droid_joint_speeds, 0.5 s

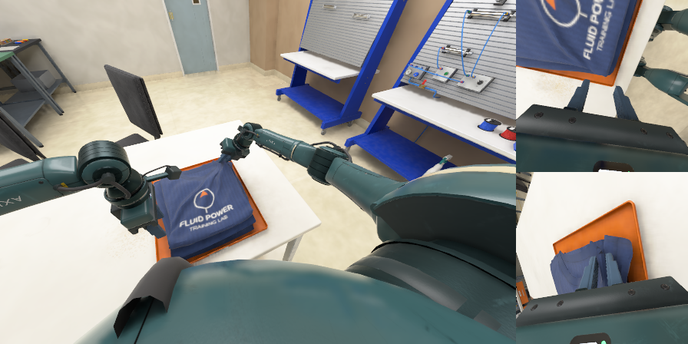R joints 58 21 -57 47 -96 52 15, 669 -135 73, 37 52 -77, 0 -82 -57, 16. L joints 89 35 -96 114 -94 84 -10, 392 102 179, 1 0 -100, -100 -1 -1, 44. Torso joints 402. Base. Camera 102 -34 581, 62 -30 -72, -43 -90 0

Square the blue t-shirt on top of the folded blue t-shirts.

[0.04, 0.04, -0.02, 0.05, -0.03, 0.06, 0.09, 0.86, 0.00, 0.00, 0.00, 0.00, 0.00, 0.00, 0.00, 0.60, 0.000, 0.000, 0.000, 0.000]
